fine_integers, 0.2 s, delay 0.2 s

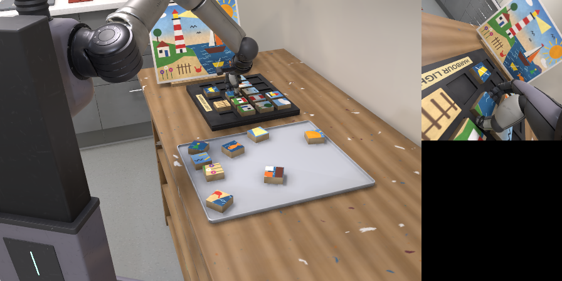R 526 -309 34, 1 -1 -100, 86 52 1, 39, tips 12 13 104, 20 64 105, 6 65 105, -9 36 47. Base. Camera -721 -599 610, 83 25 -51, 26 -96 -5
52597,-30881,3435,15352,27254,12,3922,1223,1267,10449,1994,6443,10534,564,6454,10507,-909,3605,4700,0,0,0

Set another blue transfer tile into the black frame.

52492,-31039,3920,15349,27267,3,4477,1233,914,10447,2036,6816,10515,568,6735,10509,-912,3608,4692,1,1,0
